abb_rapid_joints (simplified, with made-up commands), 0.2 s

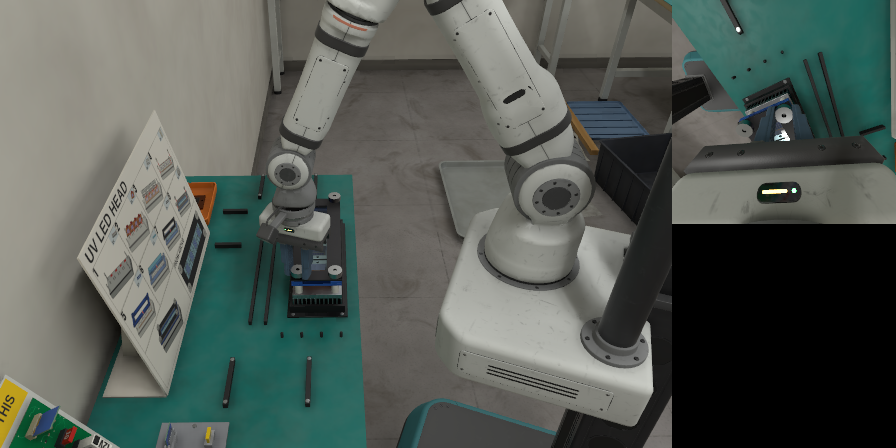R joints -17 27 131 0 22 105, 434 113 898, 0 0 -100, 100 3 0, 23. Torso joints 541. Base. Camera 86 811 1600, 29 -74 -61, -93 -36 -1
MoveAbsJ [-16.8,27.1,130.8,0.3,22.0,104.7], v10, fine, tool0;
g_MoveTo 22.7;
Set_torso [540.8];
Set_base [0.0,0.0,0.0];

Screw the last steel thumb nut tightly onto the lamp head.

MoveAbsJ [-16.8,27.2,130.8,0.2,22.0,131.3], v10, fine, tool0;
g_MoveTo 0.0;
